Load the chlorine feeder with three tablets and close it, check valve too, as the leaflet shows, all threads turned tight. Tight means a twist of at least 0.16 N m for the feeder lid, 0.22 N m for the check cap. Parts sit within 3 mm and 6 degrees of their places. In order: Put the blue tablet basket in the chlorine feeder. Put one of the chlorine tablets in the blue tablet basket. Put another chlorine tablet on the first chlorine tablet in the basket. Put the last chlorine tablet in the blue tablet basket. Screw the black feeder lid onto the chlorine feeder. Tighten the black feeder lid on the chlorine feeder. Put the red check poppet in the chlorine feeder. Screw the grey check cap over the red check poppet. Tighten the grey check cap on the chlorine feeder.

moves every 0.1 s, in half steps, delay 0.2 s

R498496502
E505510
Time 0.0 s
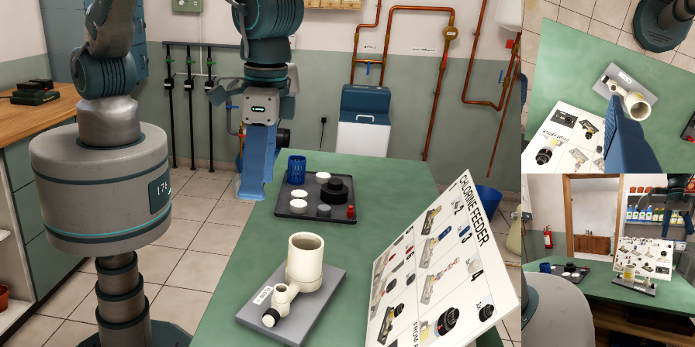C524 R503573406499600500517500599090e445468471

E515533
E527559
E533573
E528564
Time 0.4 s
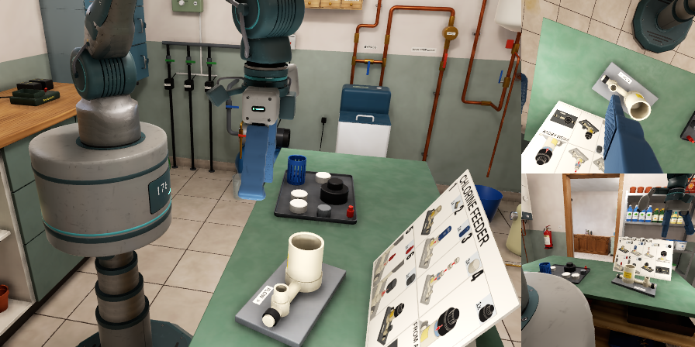C524 R503573406499600500517500599090e445468471

hold
hold
hold
hold
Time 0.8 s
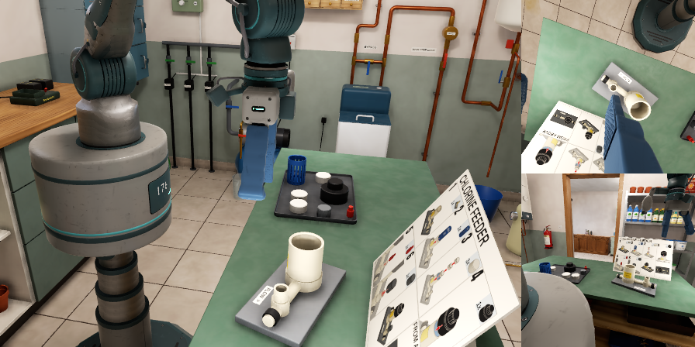C524 R503573406499600500517500599090e445468471

hold
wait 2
R501502518500498498500
R502506538497496496500
R506510566495494495500
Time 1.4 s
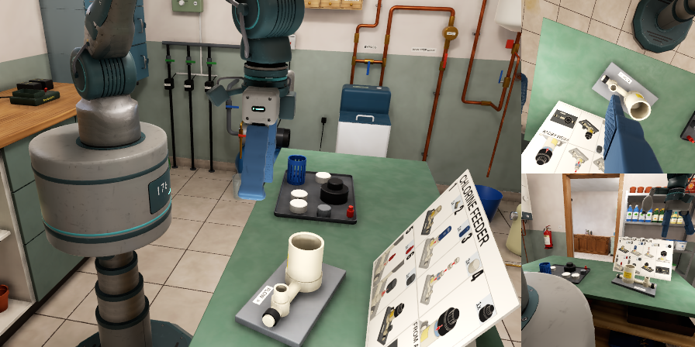C524 R503574407500600500516500599090e445468471

R511514587493492493500
R514520607493492491500
R516522617493490489500
R516524621493488489500
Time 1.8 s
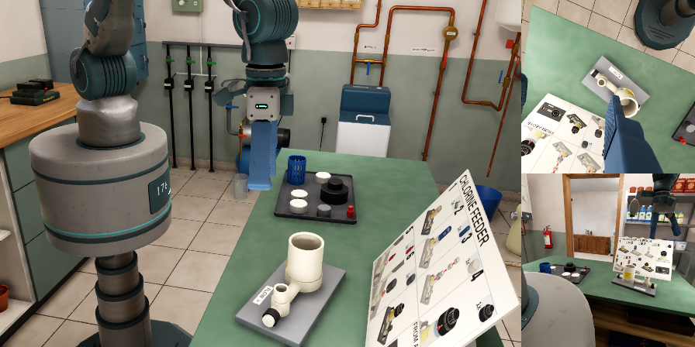C524 R506577424505600496511504599090e442462482

R516524623495488488497
R517526623495488488500
R518526622498488486496
R519528622498488486500
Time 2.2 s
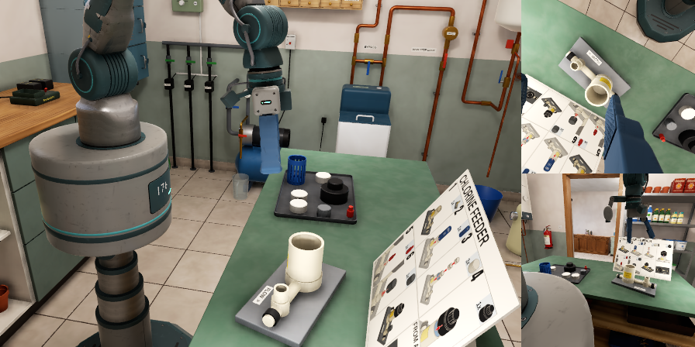C524 R510583450513599491502509600090e439457494

R518530622500488486500
R517530623501488486500
R516530623503488486500
R518532624503488484500
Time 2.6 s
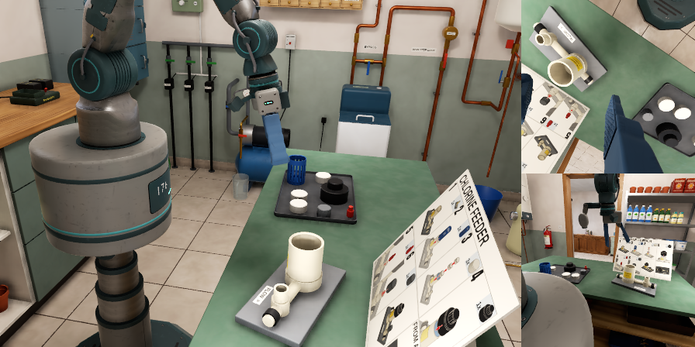C524 R514590476524597490495511599086e439455503

R519534623506488485500
R518536623506486485497
R518536624508486485500
R518534627509486485500
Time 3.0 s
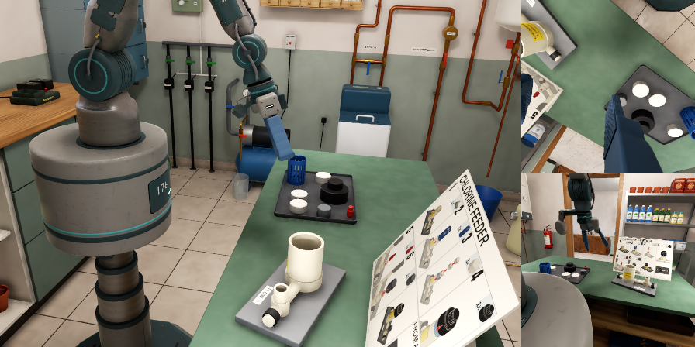C524 R518598502535594495487510599086e444457511

R519534630509488485497
R519534635511486486500
R517534634513486487500
R518534631514486487500
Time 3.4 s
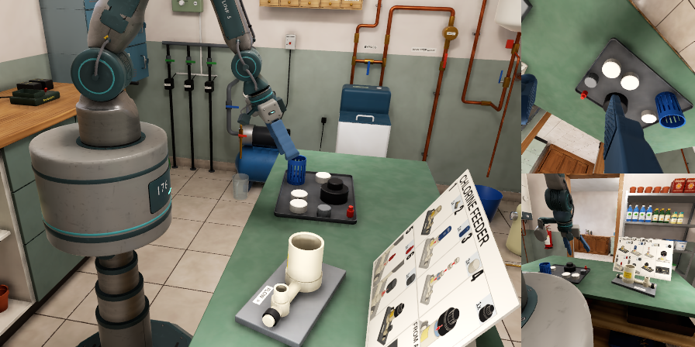C524 R522606528544590504478506597083e453461521

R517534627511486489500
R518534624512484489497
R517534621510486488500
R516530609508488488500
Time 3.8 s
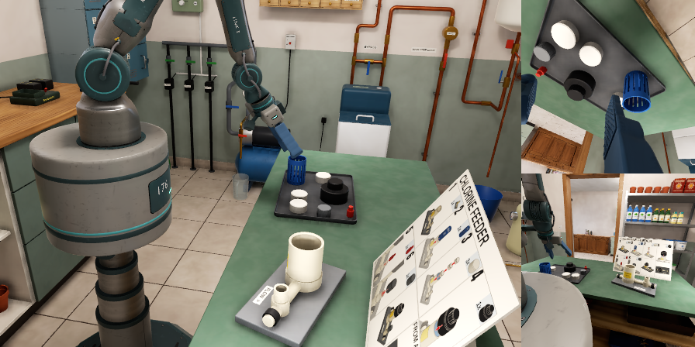C524 R526613555550585515469501595080e462469535

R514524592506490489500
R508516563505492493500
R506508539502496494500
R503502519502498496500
